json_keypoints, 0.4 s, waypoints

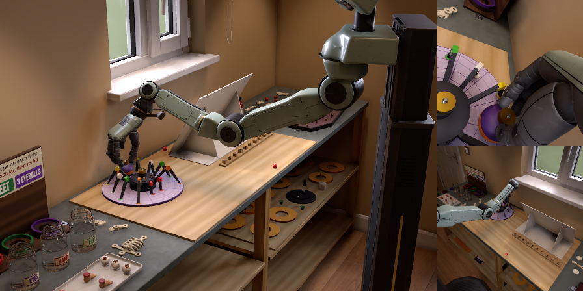R 805 -164 93, 0 -1 -100, 79 61 -1, 22, tips 19 35 148, 31 76 150, 8 76 150, -13 48 80. Base. Camera 281 1857 979, 9 -92 -37, -100 -10 1
{"arm": {"points": [805.9, -162.5, 212.8, 788.9, -176.5, 93.0, 821.9, -150.9, 92.6], "thumb": [19.2, 35.2, 148.4], "index": [31.0, 76.3, 150.2], "middle": [8.5, 75.8, 149.8], "ring": [-13.4, 48.2, 79.8]}, "base": [0.0, 0.0, 0.000]}

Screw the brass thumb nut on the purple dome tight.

{"arm": {"points": [805.5, -163.5, 213.9, 793.7, -168.8, 94.0, 816.2, -158.7, 93.9], "thumb": [19.2, 39.1, 148.5], "index": [30.4, 72.2, 149.3], "middle": [8.4, 72.2, 148.8], "ring": [-13.6, 48.2, 79.0]}}
